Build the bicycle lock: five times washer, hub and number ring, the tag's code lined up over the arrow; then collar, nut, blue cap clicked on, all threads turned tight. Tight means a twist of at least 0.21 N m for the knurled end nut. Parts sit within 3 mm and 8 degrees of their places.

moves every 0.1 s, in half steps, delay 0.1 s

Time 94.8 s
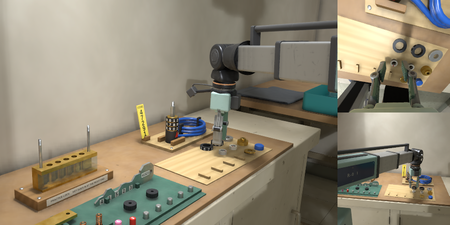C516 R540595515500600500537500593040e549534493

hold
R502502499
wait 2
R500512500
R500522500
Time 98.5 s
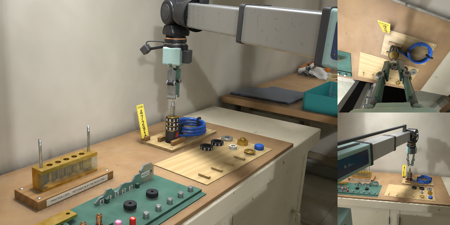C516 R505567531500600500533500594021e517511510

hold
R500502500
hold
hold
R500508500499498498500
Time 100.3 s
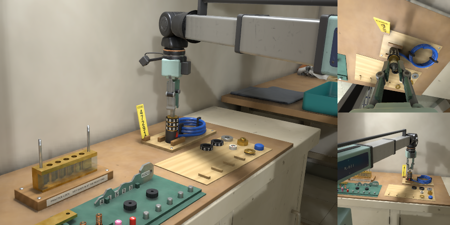C516 R505576531501600500532500595021e516518510

R500528500
R500518500
R500510500
hold
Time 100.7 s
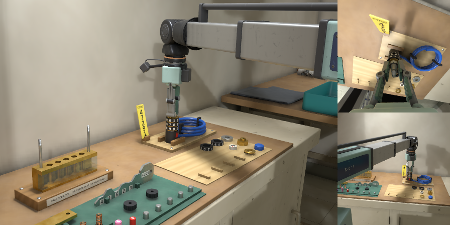C516 R505580531500600500532500595021e517523510

hold
R500502500500500500524
hold
hold
hold
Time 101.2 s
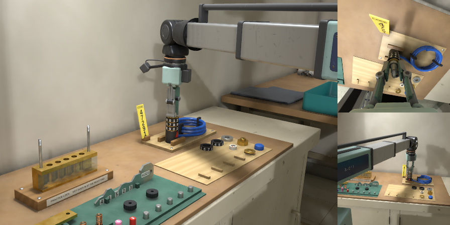C516 R505581531500600500532500595039e517523509

hold
hold
R502498499
R507492497
R519486495500506500500
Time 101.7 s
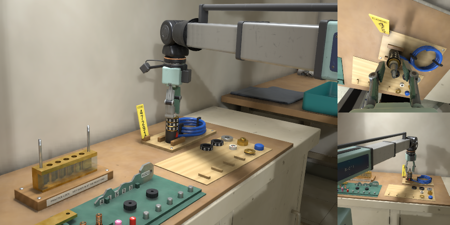C516 R505580531500600500532500595045e518523509

R544484486500524500500
R565490480500546500500
R573506477500568500500
R567526479498584501500
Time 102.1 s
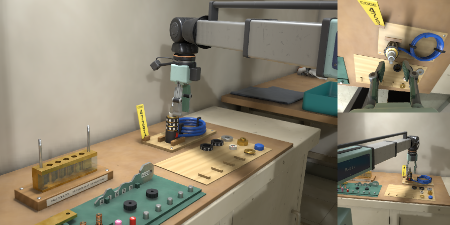C516 R515579528500600500553500585045e526521506

R558544483498592501500
R550558485500592500500
R546568487499582498500
R547570489499566498500
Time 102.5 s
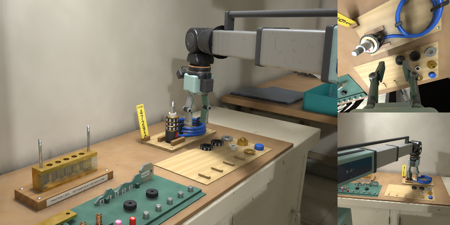C516 R524588525500600500590500544045e535529503

R541560491500542500500
R533542492
R519522495
hold
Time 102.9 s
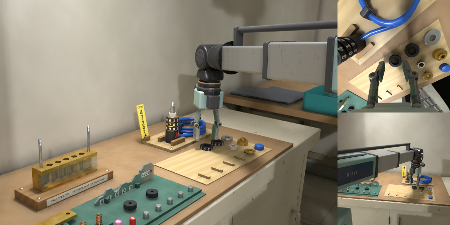C516 R530596524500600500596500527045e540536502

hold
R500500500
hold
R500502500
R500512500
R500522500
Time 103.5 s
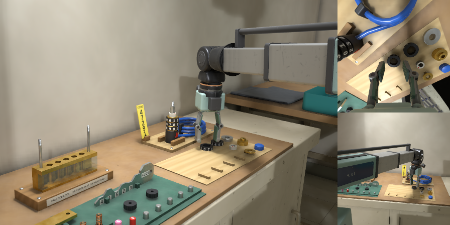C516 R531597524500600500596500527045e541537501

R500528500
R500528500
R500518500
hold
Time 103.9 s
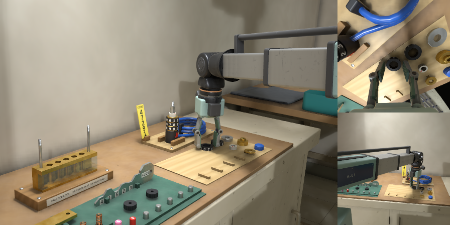C516 R531602524500600500596500527045e541541501

hold
R500500500
hold
R500500500500500500484
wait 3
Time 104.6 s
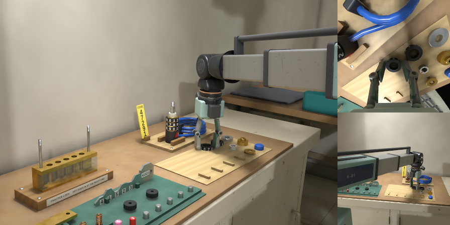C516 R531602524500600500596500527037e541541501

R500498500
R500486500
R498470501
R493444503500492500490
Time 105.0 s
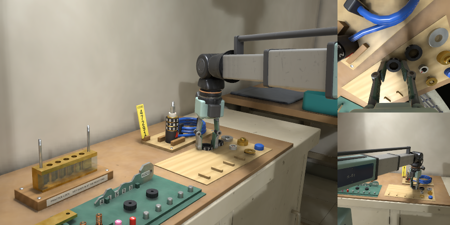C516 R531601524500600500596500527037e541540501

R484422504500480500500
R467406510500460500500
R450402515500442500500
R432406519500428500500
